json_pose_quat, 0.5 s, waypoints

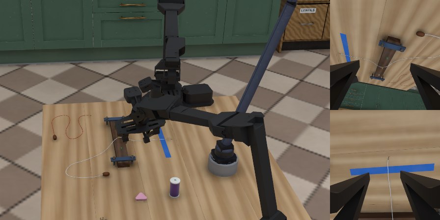R 124 -215 913, -4 -5 -100, 12 99 -5, 40. L 301 -14 957, -1 -54 -84, 99 10 -7, 66. Camera 670 1392 1888, -27 -83 -49, -96 29 5
{"right": {"position": [0.124, -0.215, 0.913], "rotation": [0.017, -0.061, -0.998, 0.024], "gripper": 0.040}, "left": {"position": [0.301, -0.014, 0.957], "rotation": [0.185, 0.638, 0.717, -0.212], "gripper": 0.066}}

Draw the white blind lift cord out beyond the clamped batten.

{"done": true}
